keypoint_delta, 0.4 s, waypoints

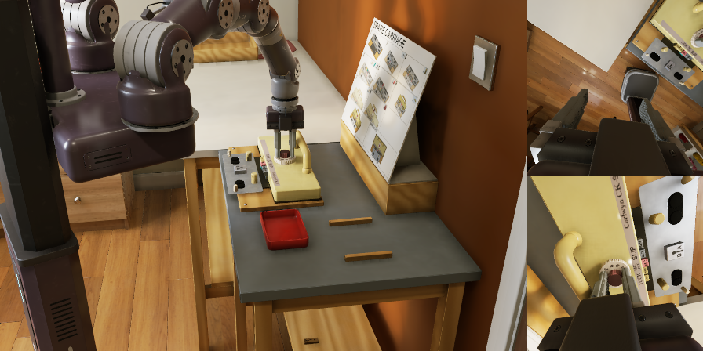R 49 619 1384, 0 100 0, -100 0 -1, 26. L -232 409 1529, 0 100 0, 52 0 -85, 94. Base. Camera 688, -1 45 90, 100 1 0

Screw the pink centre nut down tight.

R499499501515500499485500499 L500500500 B500500500
